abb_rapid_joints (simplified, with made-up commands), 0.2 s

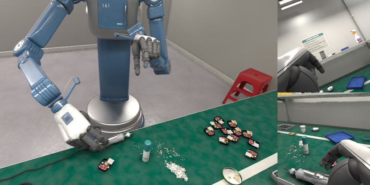R joints 49 27 -52 74 79 -45 10, 861 -34 56, -15 56 -81, 92 38 10, 55, tips 22 27 177, 33 104 178, 8 104 178, -14 57 94, -31 55 85. L joints 13 15 -29 138 -31 -73 47, 685 137 295, 74 -3 -67, -65 -25 -72, 48, tips 21 -19 177, 21 -115 178, 9 -62 105, -14 -57 94, -31 -55 84. Torso joints 369. Camera 1395 39 654, -82 11 -56, 8 99 7
T_ROB_R: MoveAbsJ [48.7,27.4,-51.7,73.7,79.1,-45.3,9.6], v10, fine, tool0;
T_ROB_R: g_MoveTo 55.4;
T_ROB_R: Set_thumb [21.8,27.3,176.7];
T_ROB_R: Set_index [33.5,103.9,178.3];
T_ROB_R: Set_middle [8.5,104.2,177.7];
T_ROB_R: Set_ring [-13.9,57.1,93.9];
T_ROB_R: Set_little [-30.6,55.5,84.7];
T_ROB_L: MoveAbsJ [12.6,14.8,-28.7,138.4,-30.8,-73.3,47.1], v10, fine, tool0;
T_ROB_L: g_MoveTo 48.4;
T_ROB_L: Set_thumb [21.0,-18.7,176.5];
T_ROB_L: Set_index [21.2,-114.7,178.3];
T_ROB_L: Set_middle [8.6,-62.0,105.3];
T_ROB_L: Set_ring [-13.8,-57.2,93.8];
T_ROB_L: Set_little [-30.5,-55.4,84.4];
Set_torso [368.5];

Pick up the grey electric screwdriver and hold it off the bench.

T_ROB_R: MoveAbsJ [47.5,26.4,-51.7,72.4,78.8,-44.0,8.4], v150, fine, tool0;
T_ROB_R: g_MoveTo 52.7;
T_ROB_R: Set_thumb [20.8,27.3,176.8];
T_ROB_R: Set_index [33.5,103.9,177.3];
T_ROB_R: Set_middle [9.5,104.2,177.7];
T_ROB_R: Set_ring [-14.9,57.1,93.9];
T_ROB_R: Set_little [-30.1,55.4,84.0];
T_ROB_L: g_MoveTo 48.5;
T_ROB_L: Set_thumb [20.9,-18.6,176.5];
T_ROB_L: Set_index [21.1,-114.8,178.3];
T_ROB_L: Set_middle [8.6,-61.3,105.6];
T_ROB_L: Set_ring [-14.7,-56.9,94.0];
T_ROB_L: Set_little [-29.5,-55.5,83.9];
